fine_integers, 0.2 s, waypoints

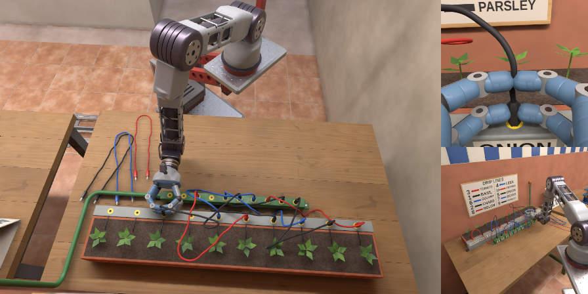R 527 -675 110, 65 -76 -1, -76 -65 -1, 0, tips 19 -7 129, 18 6 129, -18 10 131, -18 -12 132. Base. Camera 810 -716 939, -33 36 -87, 72 69 1
52651,-67543,10955,17115,-8068,17056,0,1891,-747,12852,1842,578,12937,-1842,1002,13126,-1842,-1178,13154,0,0,0

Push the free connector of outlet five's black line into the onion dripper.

52658,-67547,11070,17112,-8075,17054,0,1791,653,11851,1842,-1822,11037,-1842,-1794,10925,-1842,1823,10852,3,2,1
